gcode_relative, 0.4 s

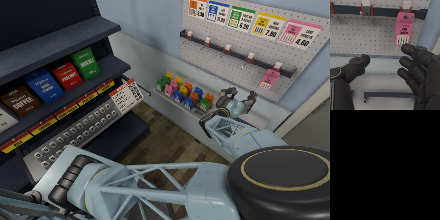R 675 -436 267, 91 -38 -13, -39 -92 0, 63, tips 0 -44 176, 30 41 178, 0 42 178, -30 41 178. Base. Camera 43 -285 835, 57 24 -78, 35 -94 -4

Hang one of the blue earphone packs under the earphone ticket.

G91 G1 X-7.8 Y86.4 Z-45.5 A0.5 B0.4 C0.4 S63.3
